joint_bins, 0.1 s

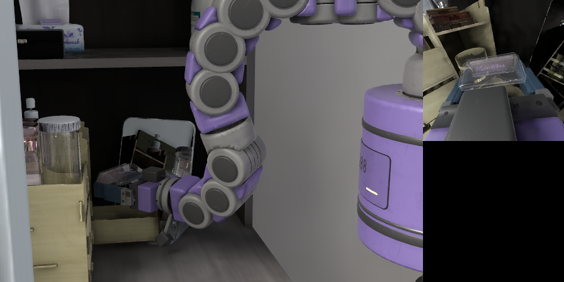R joints 10 31 -7 27 41 -35 13, 617 -207 119, 82 -58 1, -58 -82 0, 85. Torso joints 174. Camera 504 975 484, -7 -97 -23, -100 7 0

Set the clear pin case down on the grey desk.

129 125 127 130 125 133 129 205 128
